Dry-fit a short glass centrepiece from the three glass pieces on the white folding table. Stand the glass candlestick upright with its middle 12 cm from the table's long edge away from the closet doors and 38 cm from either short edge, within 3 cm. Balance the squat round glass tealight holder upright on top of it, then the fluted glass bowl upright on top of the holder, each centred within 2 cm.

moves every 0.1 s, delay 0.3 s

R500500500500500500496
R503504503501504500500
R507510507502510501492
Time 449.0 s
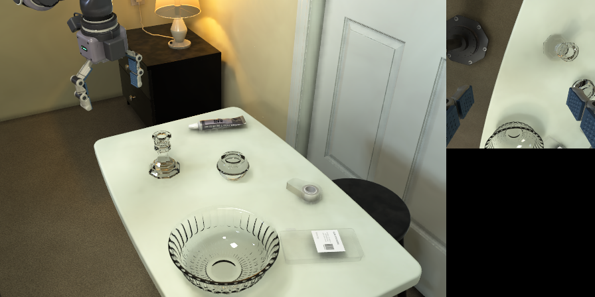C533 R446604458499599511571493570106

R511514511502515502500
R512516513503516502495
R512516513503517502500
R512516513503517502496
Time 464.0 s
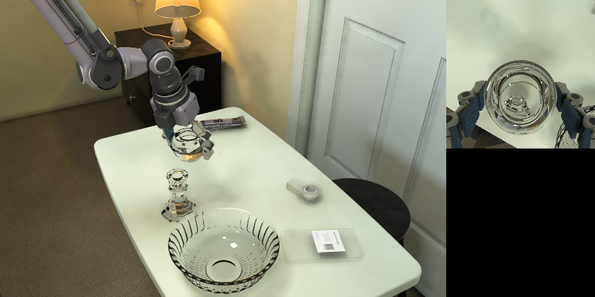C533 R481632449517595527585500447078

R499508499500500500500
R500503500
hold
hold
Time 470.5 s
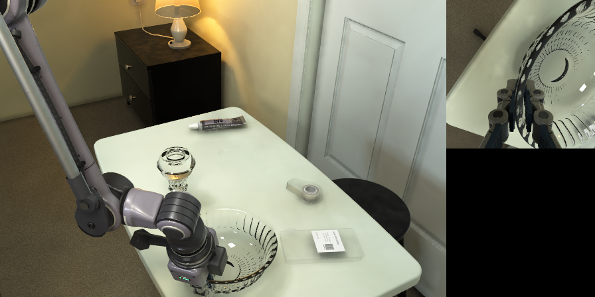C533 R494654381511594533532465588007

R494459503502509499500
R492454505502511500500
R491452506502512499500
R490451508502512499500
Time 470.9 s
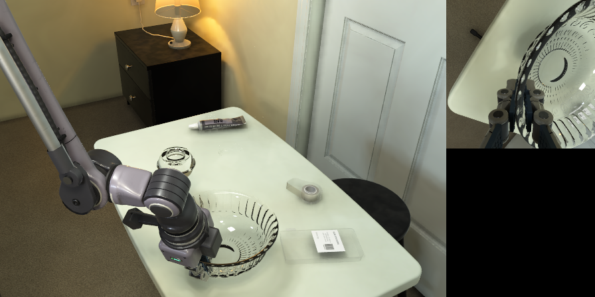C533 R492640382516593533539464584007

R489452511502512499500
R488456515501511499500
R487462518501510499500
R487475519502508499500
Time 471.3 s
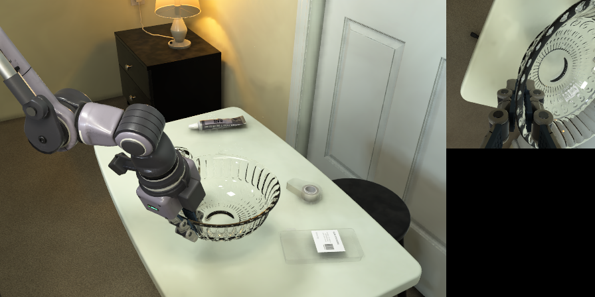C533 R488620386521593530554463576007

R489487517502505499500
R494494510
R498497503
R499499501502500499500
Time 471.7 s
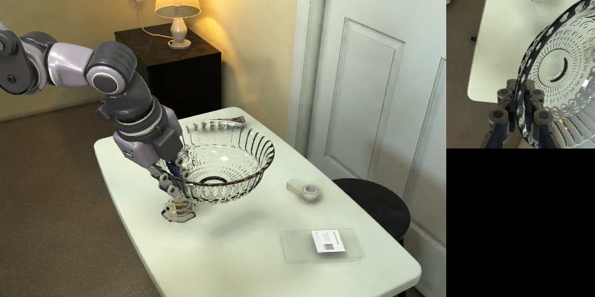C533 R482608393525593527563464568007

hold
R499499501502500498500
R495498509502501498500
R489498520
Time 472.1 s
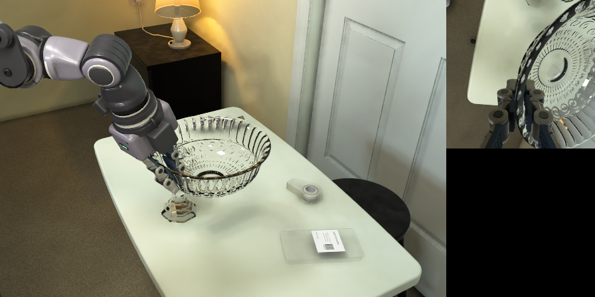C533 R482608394525593527563463568007

R481499533501501499500
R476499542502502499500
R473499547503502499500
R473500547503502499500
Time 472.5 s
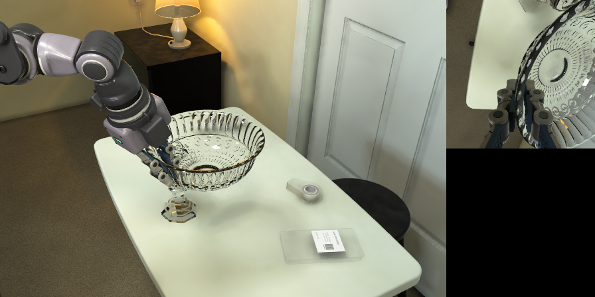C533 R477608402526593527564463567007

R476503543502502499500
R480507536
R486512524502501499500
R492516513
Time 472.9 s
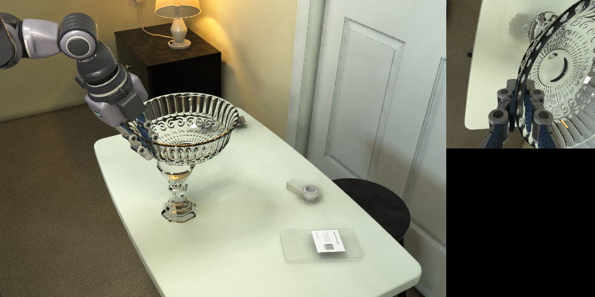C533 R466609422527593526567462564007

R497514506
R500509502502500500500
hold
hold
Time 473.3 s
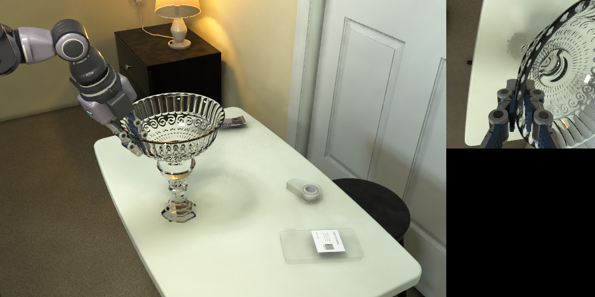C533 R462616429528593526568462563007

hold
R500500500500500499531
hold
hold
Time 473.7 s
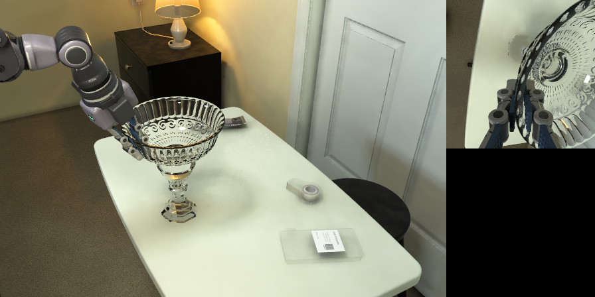C533 R462617429527593527568462563007

hold
hold
hold
R498495498
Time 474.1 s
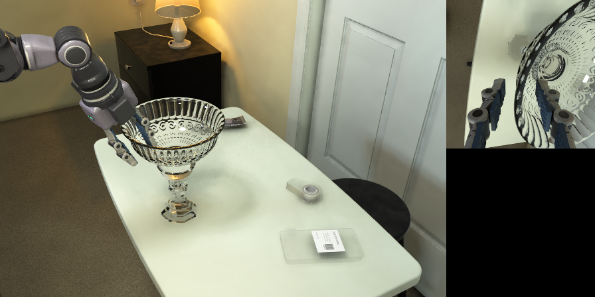C533 R462617429527592527568462563038

R496486496
R492475493
R489465490
R487460487500500500540
R485460485500500500540
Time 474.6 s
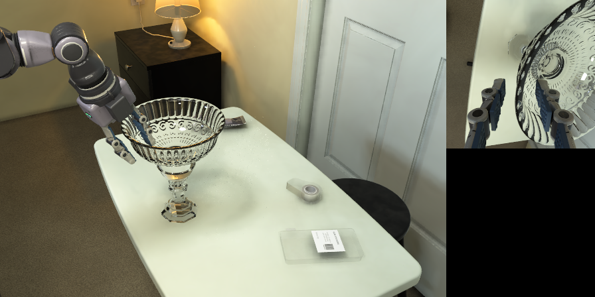C533 R461612428527592527568462563038

R485466485500500500540
R487474488500500500540
R492484492500501500528
R497493496
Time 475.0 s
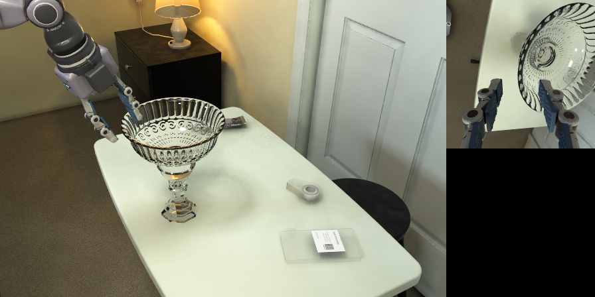C533 R455596422527593527568462563067

hold
hold
hold
hold
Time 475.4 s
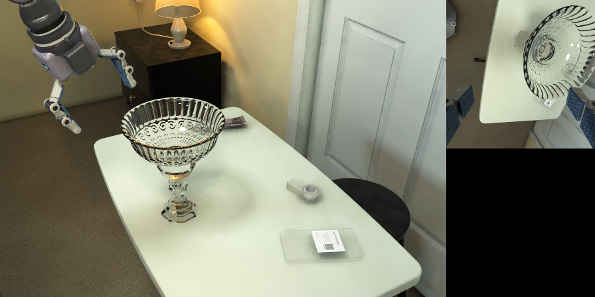C533 R452590420527593526568462562106

hold
hold
hold
hold
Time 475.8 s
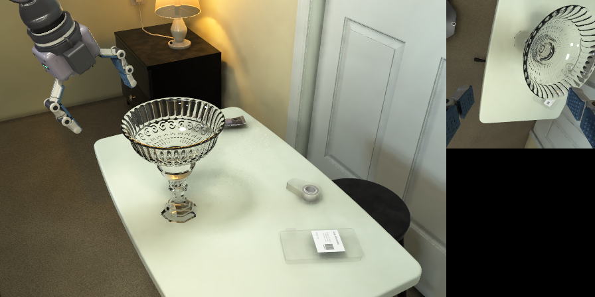C533 R452590420527593526568462562106

hold
hold
hold
hold
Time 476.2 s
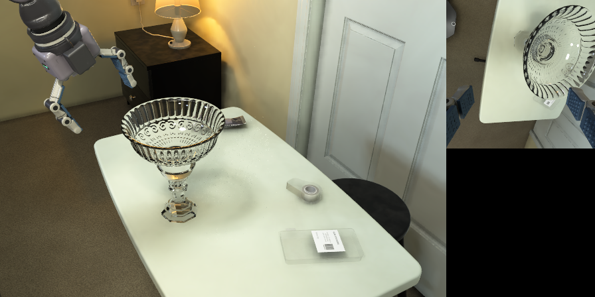C533 R452590420527593526568462562106

done
